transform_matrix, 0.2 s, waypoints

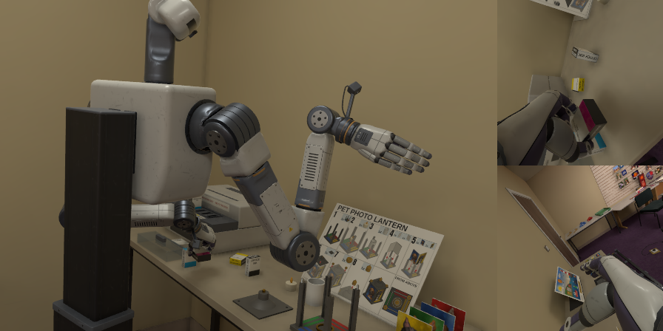R 368 -523 524, 66 -66 -36, -71 -71 0, 96, tips 15 -12 123, 21 106 124, 4 106 125, -13 107 122, -28 104 102. L 429 195 74, 21 53 -82, -93 36 0, 28, tips 15 -17 124, 16 -75 125, 6 -45 63, -10 -42 56, -22 -40 51. Base. Camera -704 -888 632, 78 61 -15, 63 -78 7
right matrix: 0.255 -0.708 0.659 0.368 -0.255 -0.706 -0.660 -0.523 0.933 0.000 -0.361 0.524; gripper: 0.096; thumb: 0.015 -0.012 0.123; index: 0.021 0.106 0.124; middle: 0.004 0.106 0.125; ring: -0.013 0.107 0.122; little: -0.028 0.104 0.102
left matrix: -0.300 -0.931 0.205 0.429 -0.766 0.364 0.529 0.195 -0.568 0.002 -0.823 0.074; gripper: 0.028; thumb: 0.015 -0.017 0.124; index: 0.016 -0.075 0.125; middle: 0.006 -0.045 0.063; ring: -0.010 -0.042 0.056; little: -0.022 -0.040 0.051
base: 0.000 0.000 0.000

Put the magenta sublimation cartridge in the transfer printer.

right matrix: 0.255 -0.708 0.659 0.368 -0.256 -0.706 -0.660 -0.523 0.933 0.000 -0.361 0.524
left matrix: -0.300 -0.932 0.205 0.431 -0.767 0.363 0.529 0.196 -0.568 0.001 -0.823 0.084; gripper: 0.013; thumb: 0.016 -0.030 0.122; index: 0.016 -0.064 0.123; ring: -0.011 -0.044 0.055; little: -0.022 -0.041 0.051
